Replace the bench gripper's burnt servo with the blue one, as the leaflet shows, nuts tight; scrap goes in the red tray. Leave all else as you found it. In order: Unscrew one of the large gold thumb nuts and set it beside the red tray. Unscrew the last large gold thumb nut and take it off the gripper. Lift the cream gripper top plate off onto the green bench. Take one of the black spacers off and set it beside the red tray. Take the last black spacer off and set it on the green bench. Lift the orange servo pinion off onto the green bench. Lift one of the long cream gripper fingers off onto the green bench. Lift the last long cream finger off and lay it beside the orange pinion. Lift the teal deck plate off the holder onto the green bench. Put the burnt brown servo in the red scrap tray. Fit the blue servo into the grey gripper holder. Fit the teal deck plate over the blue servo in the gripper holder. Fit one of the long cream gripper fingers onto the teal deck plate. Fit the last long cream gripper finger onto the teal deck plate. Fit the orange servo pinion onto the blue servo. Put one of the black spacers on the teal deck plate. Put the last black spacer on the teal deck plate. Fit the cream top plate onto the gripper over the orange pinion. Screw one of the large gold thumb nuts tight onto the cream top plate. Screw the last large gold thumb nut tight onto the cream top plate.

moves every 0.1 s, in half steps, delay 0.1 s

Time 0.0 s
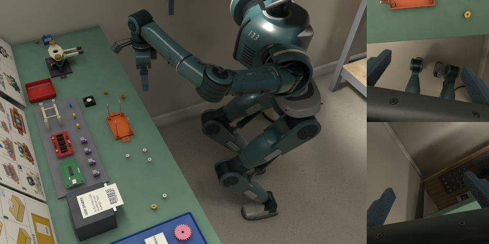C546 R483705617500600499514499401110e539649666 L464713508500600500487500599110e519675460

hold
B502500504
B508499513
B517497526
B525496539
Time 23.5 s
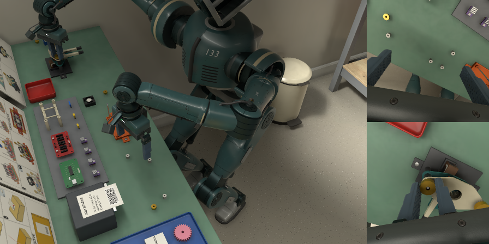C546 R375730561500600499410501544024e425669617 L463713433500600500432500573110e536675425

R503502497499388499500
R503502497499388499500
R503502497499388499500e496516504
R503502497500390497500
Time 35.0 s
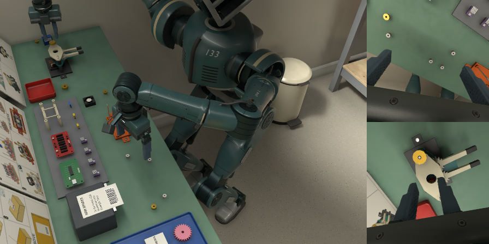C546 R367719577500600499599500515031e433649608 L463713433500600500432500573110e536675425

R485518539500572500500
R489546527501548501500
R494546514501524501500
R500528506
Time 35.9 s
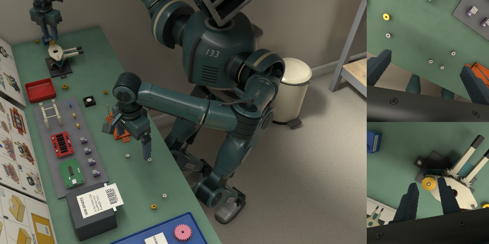C546 R364727585500600499594499466031e432650607 L463713433500600500432500573110e536675425

R499512496499500499500
R500522494
R499524496
R499518499
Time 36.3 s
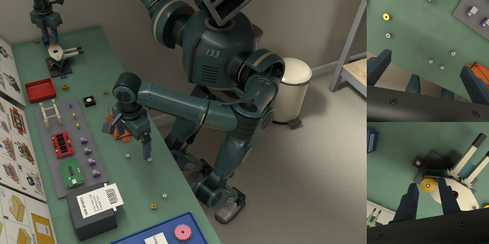C546 R364729584501600499594499466031e431651607 L463713433500600500432500573110e536675425

R500510500
hold
hold
R500500500500500500481
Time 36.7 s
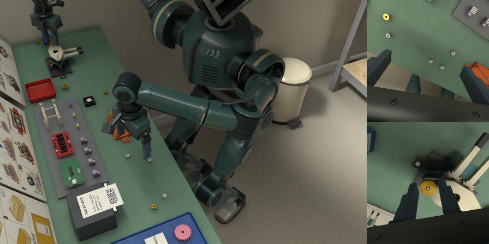C546 R364732584501600499594499466031e430652607 L463713433500600500432500573110e536675425

hold
hold
hold
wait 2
R500500500500454500500
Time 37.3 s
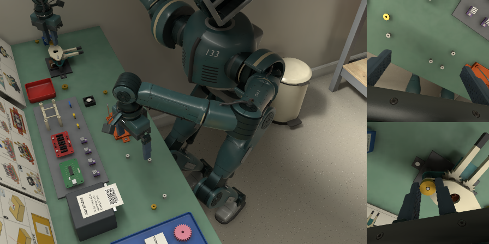C546 R364732584501600499594499466024e430652607 L463713433500600500432500573110e536675425

R500500500499408499500
R501500499499392499500
R501500499499390499500
R501500499499388499500
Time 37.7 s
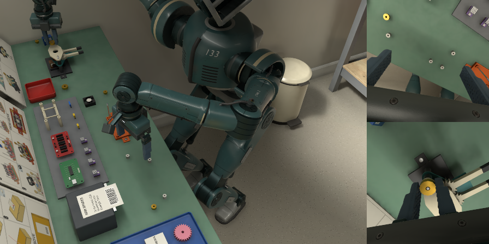C546 R364732584501600499598500520024e430655611 L463713433500600500432500573110e536675425

R501500499499388499500
R501502499499390499500
R501502499499390499500
R501502499499388499500
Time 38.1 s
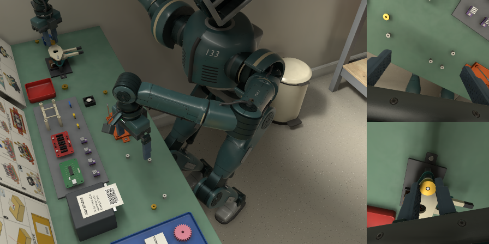C546 R364732584501600498550501587024e429661617 L463713433500600500432500573110e536675425

R501502499500388497500
R501502499500388500500
R501502499500392500500
R501502499499390499500
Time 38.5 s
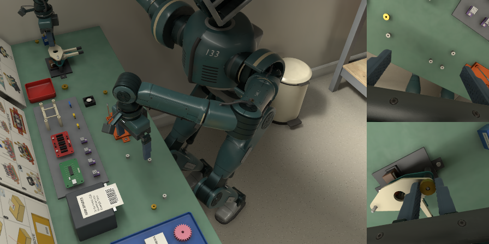C546 R364731584501600498468502595024e428667621 L463713433500600500432500573110e536675425

R501502499499388499500
R501502499499390499500
R501502499500388497500
R501502499500388497500
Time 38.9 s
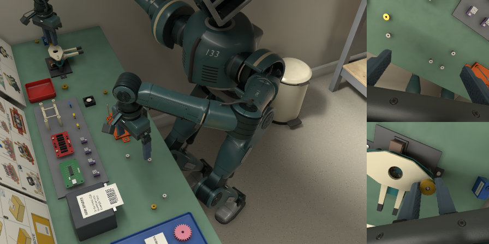C546 R364731584500600498408501540024e428672623 L463713433500600500432500573110e536675425

R501502499499388499500
R501502499499390499500
R500502497499390499500
R500502497499388499500
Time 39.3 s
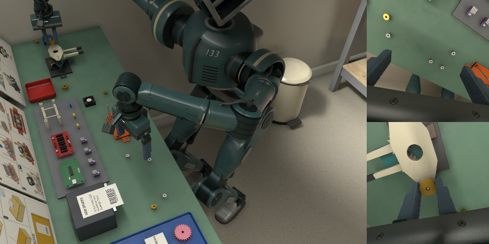C546 R364731584500600499409500458024e427675624 L463713433500600500432500573110e536675425

R500502497500388497500
R502502496500388497500
R502502496499396499500
R502502496499436499500
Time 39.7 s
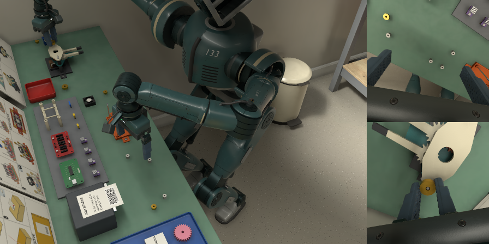C546 R364731584501600499461499408024e427677624 L463713433500600500432500573110e536675425

R502502496499478499500
hold
hold
R500500500500500500500
hold
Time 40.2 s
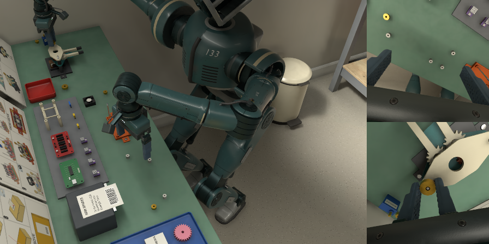C546 R364731584501600499499499400024e427678625 L463713433500600500432500573110e536675425

hold
hold
R499500499500500500510
R499500499500500500507
R500500500
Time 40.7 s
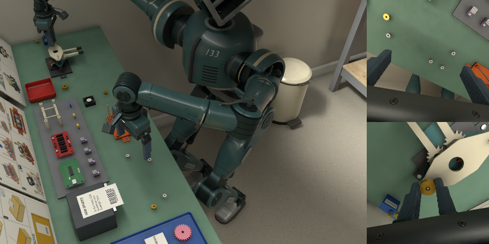C546 R364731584501600499500499400026e427678625 L463713433500600500432500573110e536675425

hold
R500500500500504500500
R501502499500538500500
R501502499500582500500
